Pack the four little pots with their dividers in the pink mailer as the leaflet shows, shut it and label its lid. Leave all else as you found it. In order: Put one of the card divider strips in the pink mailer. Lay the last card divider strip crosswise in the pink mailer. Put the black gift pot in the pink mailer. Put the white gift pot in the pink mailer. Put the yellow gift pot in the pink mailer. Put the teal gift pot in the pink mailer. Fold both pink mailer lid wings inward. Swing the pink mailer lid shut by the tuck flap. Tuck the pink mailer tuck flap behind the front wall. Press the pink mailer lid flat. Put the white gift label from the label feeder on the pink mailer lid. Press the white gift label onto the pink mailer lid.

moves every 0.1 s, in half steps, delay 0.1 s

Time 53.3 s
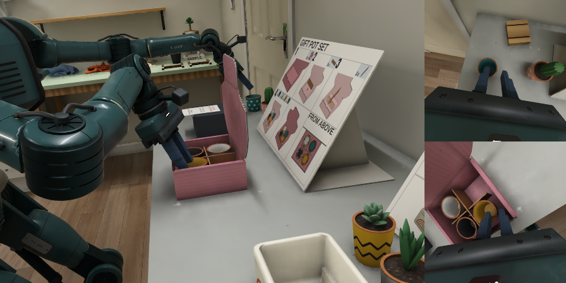C521 R478573417537593501473512405026e454534342 L528571555557580519514513402026e422526542

R501454475495476503500 L516546501
R516464464493468503500 L518538505
R524474457493464503500 L520532506
R524480457493462503500 L519530507500500500474
R524482462493462503500e479474461 L512518503
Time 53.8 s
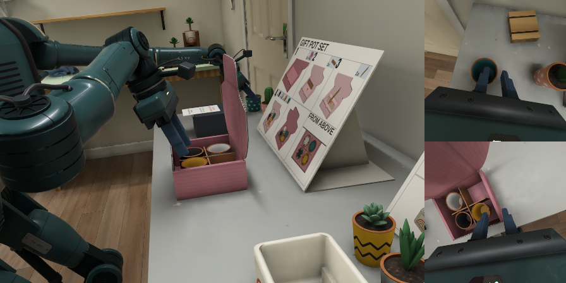C521 R482564408533594506502506400030e450528331 L533582557557580518514513402024e428530534

R525482464493464503500
R523486465491464504500
R521488465491462504500
R522488467493462503500
R521488470493466503500
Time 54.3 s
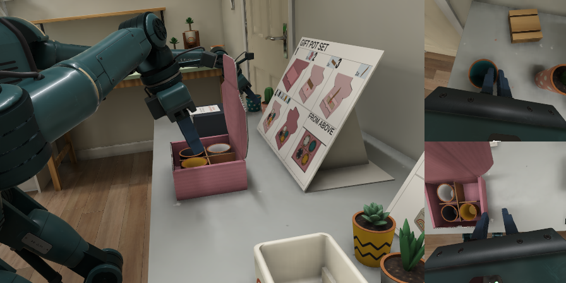C521 R488560398526596510537500407030e445523324 L534583557557580518514513402009e429530533

R514494482496480502500
R504498494498492501500
hold
hold
R507496492498490501500 L493474490
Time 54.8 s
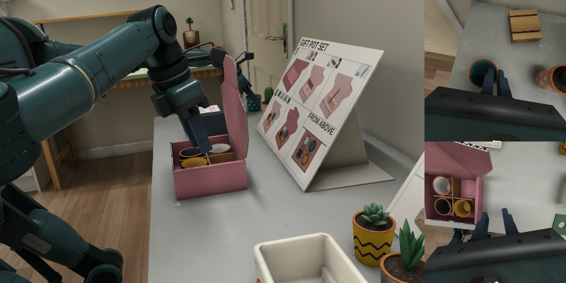C521 R490559396524596511546498411030e444522323 L534583557557580518514513402009e429530533

R513490485495478503500 L487448477
R515484480495472503500 L474438455
R517484476495468503500 L462444434500502500500
R517484476493466503500 L455450424500504500500
R518484478493466503500 L452456419
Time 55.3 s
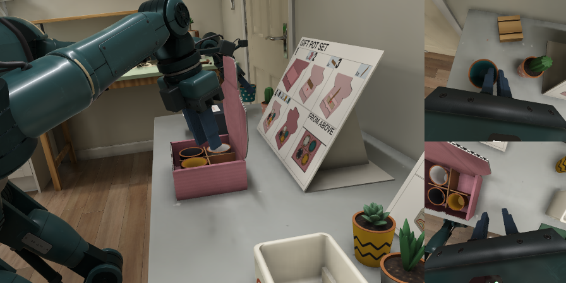C521 R494555390518598511568496427030e444520323 L526568543558580518512513402009e419525544

R518484478493466503500 L453460416499504503500
R519484475493466503500 L455462415
R519484475493466503500 L454466413498504501500
R517484476493466503500 L453470412500506500500
R517484474493466503500 L453472412500506500500e505488497
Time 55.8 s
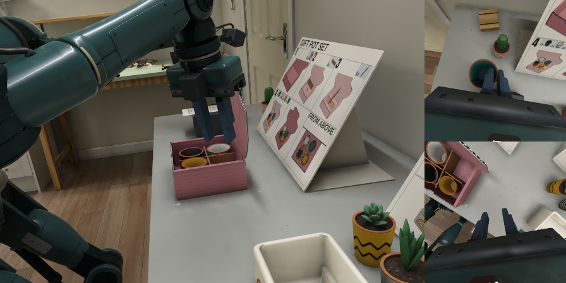C521 R499551384511599510588495453030e445517324 L513558519558580516509513401009e416522548

R518484473493466503500 L454474409498506501500e512488492
R519486475491466504500 L456480408499506503500e518488487
R519484475491466504500 L458484407501506502500
R519484475493466503500 L459486405500506500500
R519484475493466503500 L458488403500508500500
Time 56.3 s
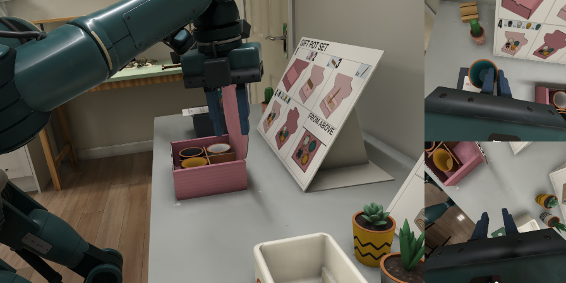C521 R505546377504600505599497485030e448514327 L500552494559580513503513401009e420519545

R519484475493466503500 L460492404500508500500
R517484476493466503500e504478509 L464498402500508500500
R515486480495472503500e503470505 L468504400501508502500e544496452
R514488482496478502500 L474506399501510502500
R508494489498488501500 L480510399498510501500
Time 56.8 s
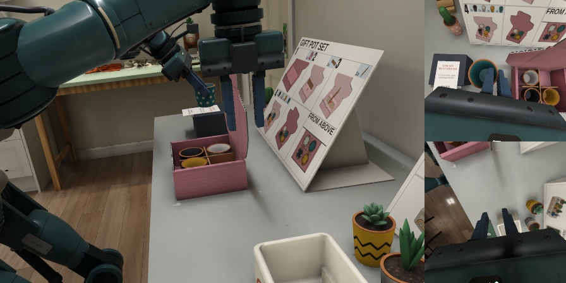C521 R509542371500600501599500513030e449509329 L491551467559580508495513401009e432519532

R503500496498496501500 L486516398498510501500
R500500500 L497516397500510500500
L508518396500512500500
L518516398500512500500
L527514403499512498500
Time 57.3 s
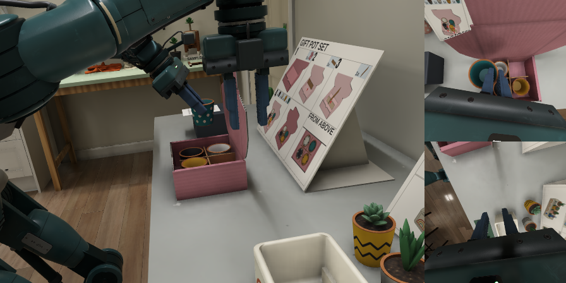C521 R509542370500600500599500515030e450509330 L491556438559581502485513402009e443521510

L535516408499512498500
L540520417500512500500
L529524446500508500500
L515526475499504498500
L505520493
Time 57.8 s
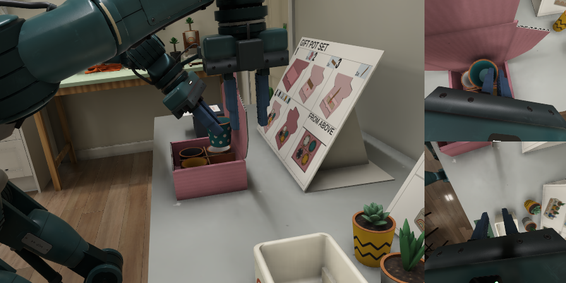C521 R509542370500600500599500515030e450509330 L499562420560580497478513403009e446523494

L502510499
hold
L501500502
hold
L500500500
L499502498
L499516494500502500500
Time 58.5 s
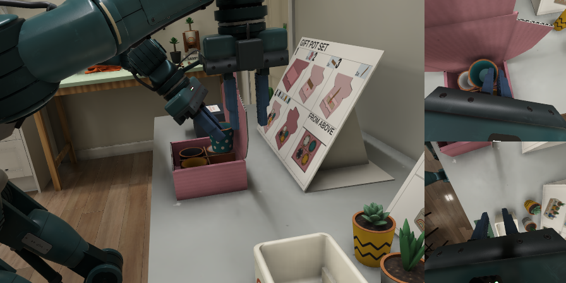C521 R509542371500600500599500515030e450509330 L499564420560580497477513403009e446524494

L500530491
L501544493500502500500
L498552496
L500554500
L500550500
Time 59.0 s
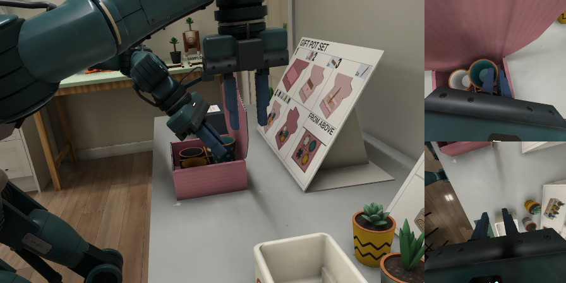C521 R509542371500600500599500515030e450509330 L499574418560580496476513404009e445530493

L500538500
L500524500
L500512500
L500506500500500500510
L500506500500500500506
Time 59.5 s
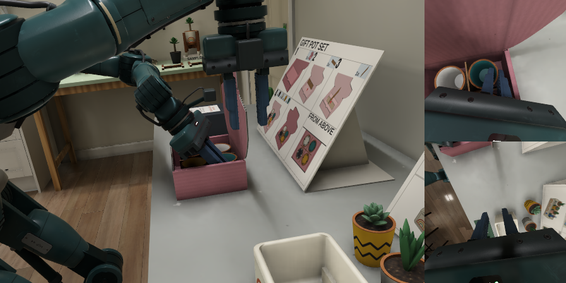C521 R509542371500600500599500515030e450509330 L499582418560580496476513404009e444533493

hold
hold
hold
hold
R500488529e506480513 L483476502
R502474559e518468533 L466454503
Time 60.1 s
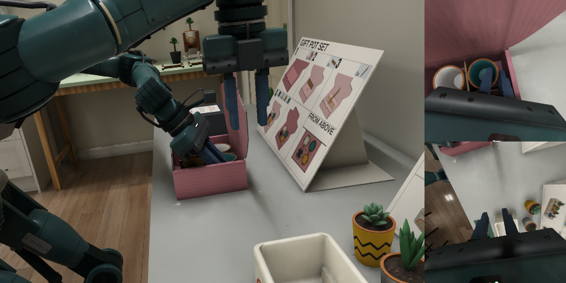C521 R509542371500600500599500515030e450507331 L499582418560580496476513404015e444533493

R503464576e523462547 L462448505501504502500
R502464579e523464553 L468450507503510505515
R504464582500502500500e521466558 L474448515507518510500
R502468583e521468563 L479450526511526514500
R503478581e515468559 L485456534511530514500
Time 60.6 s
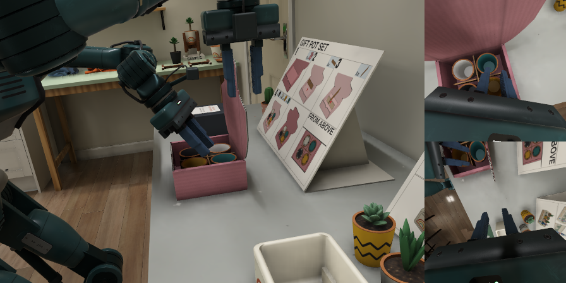C521 R510532392500600499599500514030e456497346 L490567421555583493465515407030e445525500

R503490572e513478554 L486460540511530514500
R503508547 L486466549512530516500
R501522520 L486470553510530517500
R500520504 L487472557510530515500
R500510500 L489472561511530514500
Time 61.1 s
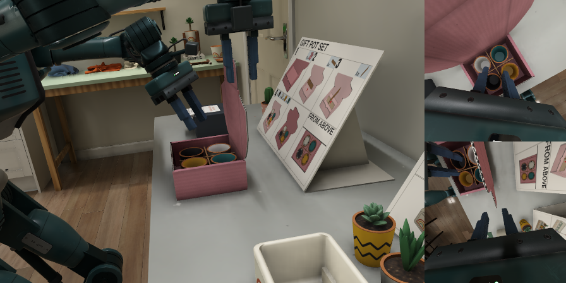C521 R510533405500600499599500514030e458496354 L486558434540591488438517423030e442518514

L496472562511530514500
L502470559511530514500
L509464556512530516500
R500500500 L516460552512530516500
L526454545510530515500
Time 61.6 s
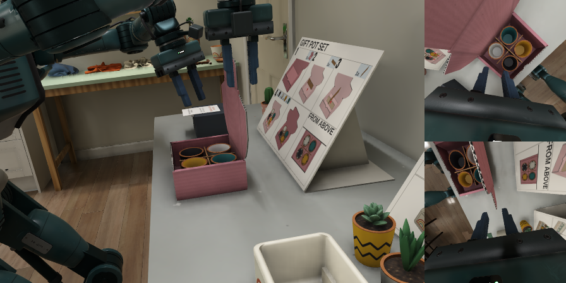C521 R510534405500600500599500514030e458496353 L486549450523597490417514446030e439511521

L532450538510530515500
L537448531511532514500
R500500500 L542450528513532514500
L547454524513530514500
L546462518511528513500e510450438
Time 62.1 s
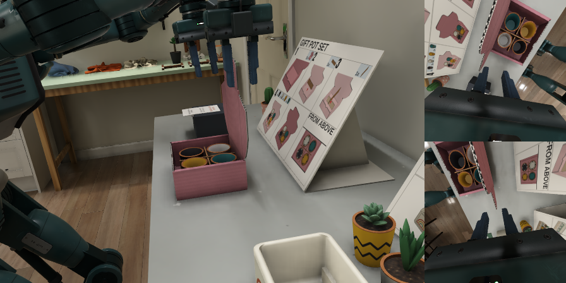C521 R510534406500600499599500514030e458496353 L496535460506600496403505474030e442501511

L532486511506518508500e504466458
L517508507504508503500
L509516505
L505510502502502499500
hold
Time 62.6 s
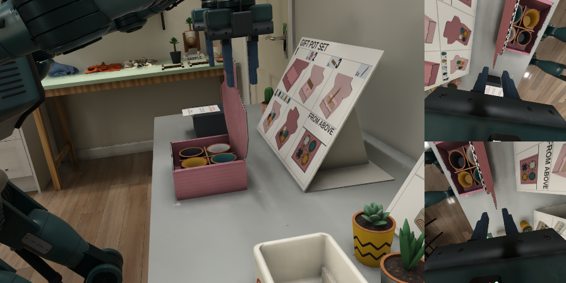C521 R510534406500600499599500514030e458496353 L503534463500600500401500486030e443498505

hold
hold
R501522502 L499522503
R499544503 L500544504
R501548502 L501548506
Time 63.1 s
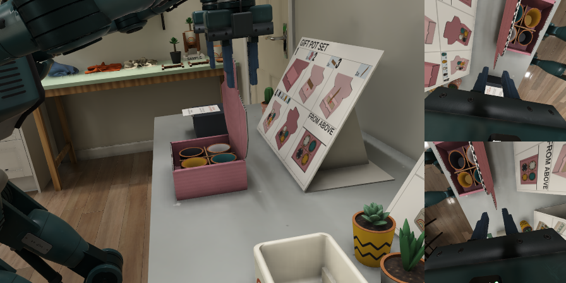C521 R510537406500600499599500514030e459498353 L502537463500600500401500487030e443500506

R500542500 L501542502
R500540500 L500540500
R500538500 L500536500
R500522500 L501522502
L500506500
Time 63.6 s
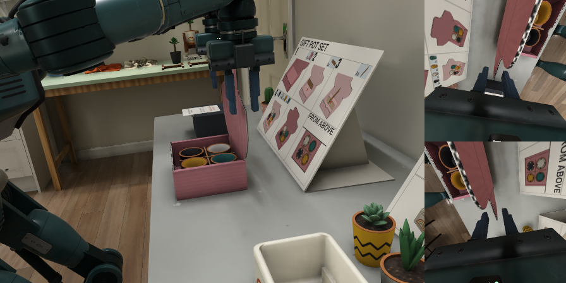C521 R510548406500600499599500514030e459503351 L503548463500600500401500487030e443505508

hold
R500500500500500500496 L500500500500498500496
hold
R500500500500500500496 L500500500500500500496
hold
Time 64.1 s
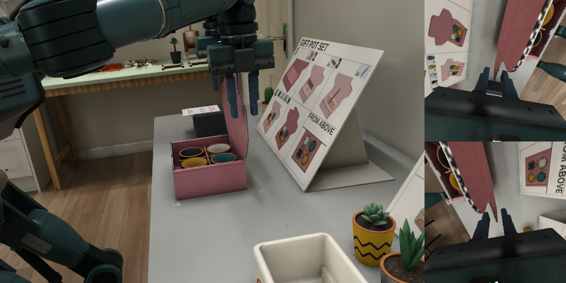C521 R510548406500600499599500514023e459503351 L503548463500600500401500486023e443505508

R500500500500500500496 L500500500500500500496
hold
R500500500500500500496 L500500500500500500496
hold
R500500500500500500496 L500500500500500500496
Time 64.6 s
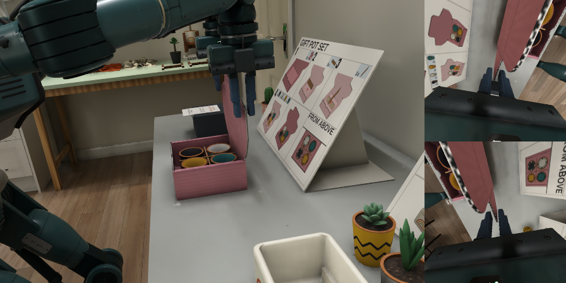C521 R510548406500600499599500514014e459503351 L503548463500600500401500486015e443505508

hold
R500500500500500500497 L500500500500500500497
hold
R500500500500500500497 L500500500500500500497
hold
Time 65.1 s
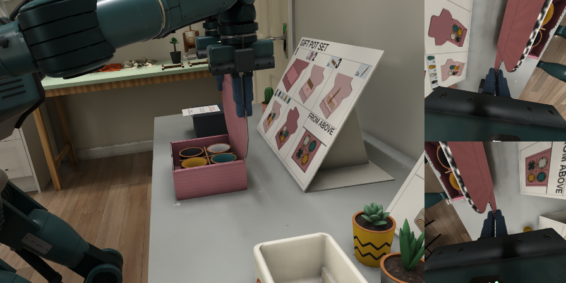C521 R510548406500600499599500514002e459503351 L503548463500600500401500486002e443505508

hold
hold
R496500500500512500500 L497500499500488500500
R491500500500526500506 L492500497500474500506
R489500501500534500500 L489500496500466500500
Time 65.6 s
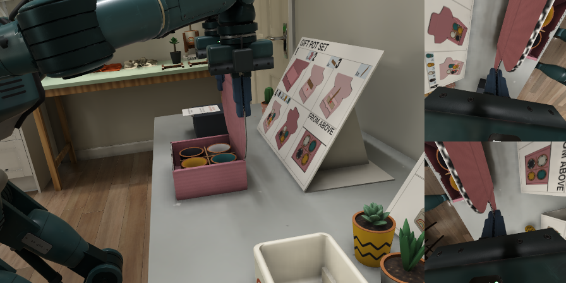C521 R510548406500600499600500504002e459503351 L502548463500600500403500477002e443505509

R487500502500536500500 L489500496500464500500
R487500502500538500500 L488500494500462500500
R488500503500538500500 L488500494500462500500
R488500503501538502500 L490500494498462501500
R489500505503538501500 L490500494498462501500
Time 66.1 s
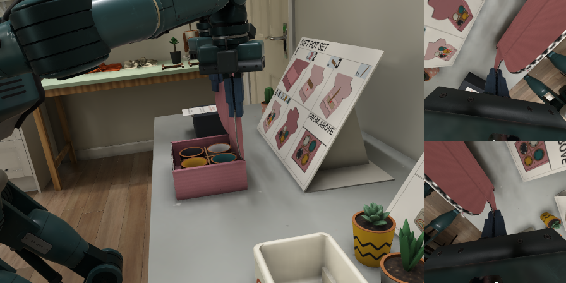C521 R506548406500600499595500469002e458503349 L499548462500600500417500445002e442505511

R489500505502540499500 L489500492500460500500
R489500505500540500500 L491500491500460500500
R490500507500538500500 L493500490500462500500
R490500507500538500500 L493500490500462500500
R491500509500538500500 L493500490500462500500
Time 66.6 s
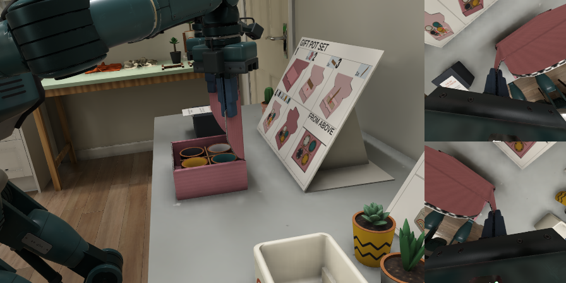C521 R503548408500600499578499437002e458503348 L496548459500600500442500418002e442505511

R493500508501538502500 L495500489498462501500
R493500508501538502500e498490501 L495500489498462501500
R493500508500540500500 L495500489500460500500
R494500510500540500500 L497500490500460500500
R495500509500540500500 L497500490500462500500
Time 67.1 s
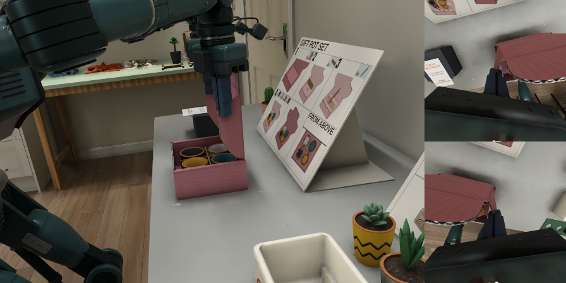C521 R501548411500600499551500414002e458501349 L495548456500600500475500403002e443505510

R495500509500540500500 L499500489500462500500
R495500509502540499500 L499500489500460500500
R495500509501538497500 L497500490501460497500
R494502510502538495500 L496502491499462494500
R488504508503536488500 L489506492500466487500
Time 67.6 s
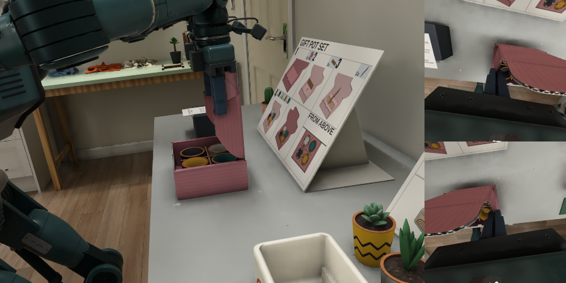C521 R499549414502600500517500402002e458500350 L494548452502600500510500401002e443505508

R481508502506530480500 L483508493501470479500
R475512499507520472500 L477514493502480472500
R471516494507510468506 L472518498504488467500
R470520492505504464500 L471520499505494464500
R470522492504502462500 L471522500506498462500
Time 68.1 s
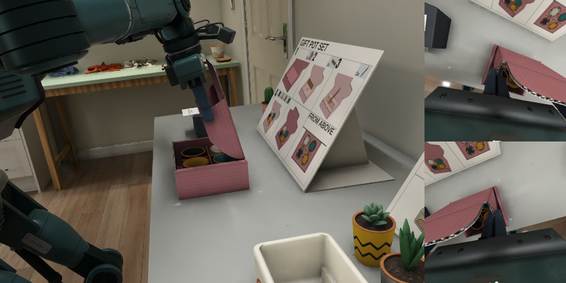C521 R492553414530595504503503400003e454501339 L487552450530595504525496403003e440505517

R472524493505502464500 L472526502505498464500
R472526493506502466500 L474528501505498464500
R475530494505502464500 L477532502507498463506
R477530493505502464500 L479532501507498463500
R482526495505500469500e499520494 L483528502505498469500
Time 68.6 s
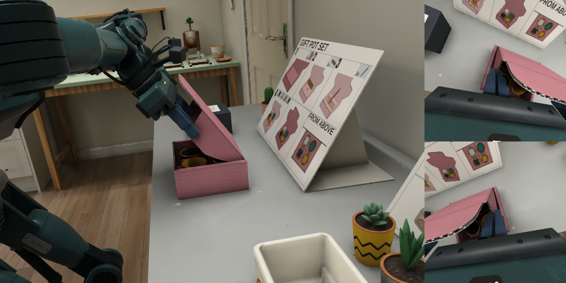C521 R485560413561578508504507400003e452506334 L481559449561579508522492403003e439508519

R487522495504500476500 L487524502504498476500
R492512497503500488500 L493514503502498486500
hold
hold
hold
R498500496500502500513
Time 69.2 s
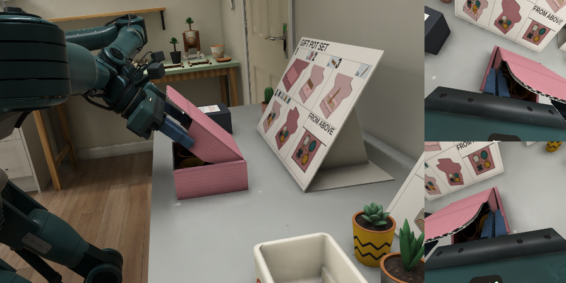C521 R484563413570571510506508401003e452508334 L479562449570571509521491403003e440510518

hold
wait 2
L500502500
hold
hold
R481480498
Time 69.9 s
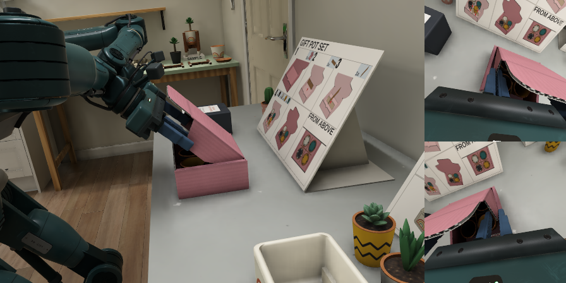C521 R484563413570571509505508400016e452509334 L479562449570570509522491403002e440510518

R463464491498500501540
R470468470491508500540
R487478451484514499540
R499474452480500501540e480474476
R502464462480480505540e461468452
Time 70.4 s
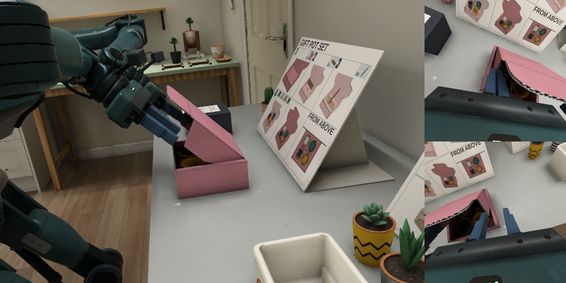C521 R478554404571571500502498400044e449503330 L479562449570570509522491403002e440510518

R501456466484470508538e447472441
R503450470484468508500
R502444472484468508500
R503442474484468508500
R502440477482468509500
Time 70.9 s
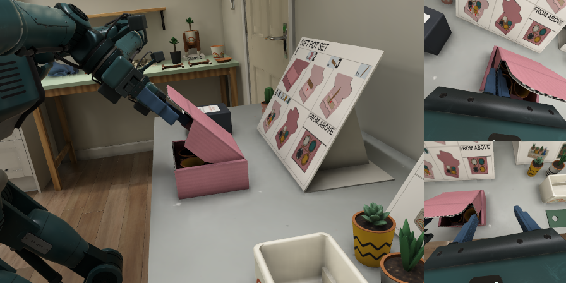C521 R478540396564577508532484406082e435497316 L479562449570570509522491403002e440510518

R502440477481470507500
R502438477483470506500
R502436477484468508500
R503432479482468509500e481478493
R504428480481468507500
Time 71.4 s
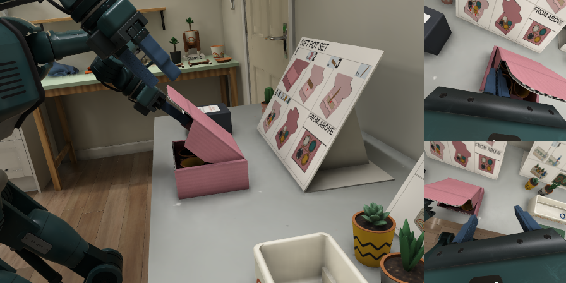C521 R479522389554583513559473424082e428493312 L479562449570570510522491403002e440510518

R502426481481470507500
R503424483484470508500
R506418488484468508500
R505416497482468509500
R506424517481470507500e523450544
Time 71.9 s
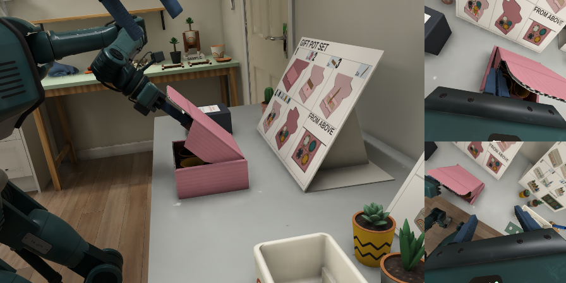C521 R480500386543589514581468450082e430485316 L479562449570570510522491403002e440510518

R510442540483470506500e529448555
R513478565484470508500
R515516582484470508500
R512548585485472505500
R510564582486474507500
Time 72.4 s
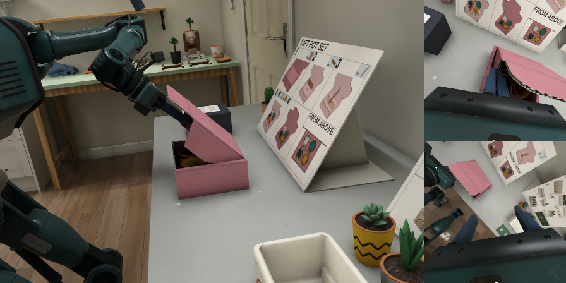C521 R482498404533594510593469480082e440476333 L479562449570570509522491403002e440510518

R510572575487476506500
R508576572489476505500
R506578568489478505500e534514552
R507582565491482504500e532516553
R506584559491484504500e531524550
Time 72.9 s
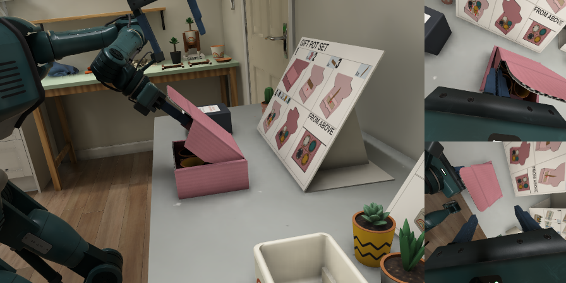C521 R484519423526596505596474504082e451480349 L479562449570570509522491403002e440510518

R506582550493484503500e528528544
R505570533496488502500
R502552517498494501500
R499528507
hold
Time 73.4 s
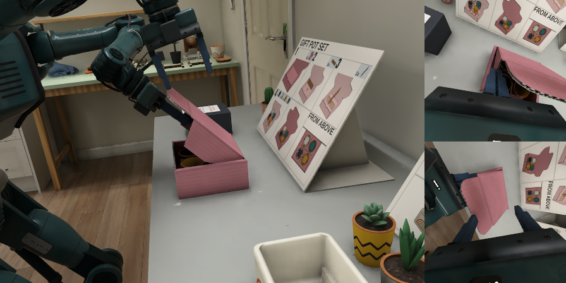C521 R485535431524597503596476514082e456486356 L479562449570570509522491403002e440510518

hold
hold
L500502500500500500514
hold
hold
hold
